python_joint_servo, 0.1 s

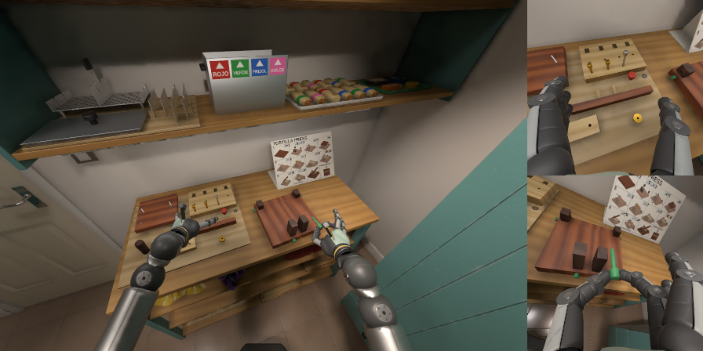R joints -24 7 0 131 -8 -45 69, 510 -222 205, 87 9 -49, 34 -83 45, 8, tips 0 -14 144, 23 78 145, 0 12 146, -23 79 145. L joints -12 17 -2 123 -8 -56 112, 560 273 187, 80 2 -60, 1 -100 -2, 126, tips 0 75 145, 23 -74 146, 0 -74 147, -23 -74 146. Torso joints 922. Base. Head 0 41. Camera 136 0 797, 75 0 -66, 0 -100 0
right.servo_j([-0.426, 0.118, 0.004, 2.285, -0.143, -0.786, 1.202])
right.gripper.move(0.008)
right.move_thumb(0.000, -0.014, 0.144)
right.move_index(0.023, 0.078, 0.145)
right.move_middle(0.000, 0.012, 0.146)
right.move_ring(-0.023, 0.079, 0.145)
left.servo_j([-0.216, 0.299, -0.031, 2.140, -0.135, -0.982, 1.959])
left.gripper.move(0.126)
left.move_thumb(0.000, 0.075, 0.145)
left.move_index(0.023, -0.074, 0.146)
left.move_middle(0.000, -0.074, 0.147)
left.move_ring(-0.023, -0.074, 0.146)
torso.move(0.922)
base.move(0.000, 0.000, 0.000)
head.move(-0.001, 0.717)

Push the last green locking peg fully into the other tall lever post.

right.servo_j([-0.433, 0.116, 0.003, 2.268, -0.137, -0.762, 1.194])
right.gripper.move(0.000)
right.move_thumb(0.000, 0.011, 0.130)
right.move_middle(0.000, -0.027, 0.120)
right.move_ring(-0.023, 0.080, 0.145)
left.servo_j([-0.200, 0.297, -0.056, 2.135, -0.123, -0.999, 1.940])
left.move_ring(-0.023, -0.074, 0.147)
